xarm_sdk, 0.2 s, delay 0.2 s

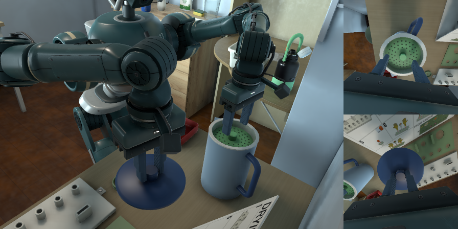R 540 -289 1022, 0 1 -100, -8 -100 -1, 26. L 512 3 975, 0 0 -100, 0 -100 0, 61. Base. Camera 813 -493 1387, -61 55 -58, 64 76 5
right.set_servo_cartesian([539.6, -289.4, 1022.2, -179.4, 0.0, -4.7])
right.set_gripper_position(202)
left.set_servo_cartesian([512.1, 2.7, 975.1, -179.9, -0.1, 0.0])
left.set_gripper_position(473)
base.move(0.0, 0.0, 0.0)

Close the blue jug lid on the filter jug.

right.set_servo_cartesian([530.2, -188.5, 1021.8, -179.6, 0.0, -3.1])
right.set_gripper_position(0)
left.set_servo_cartesian([476.8, 78.0, 1001.5, -179.8, 0.4, 0.0])
left.set_gripper_position(848)
base.move(-0.1, 0.1, 0.0)
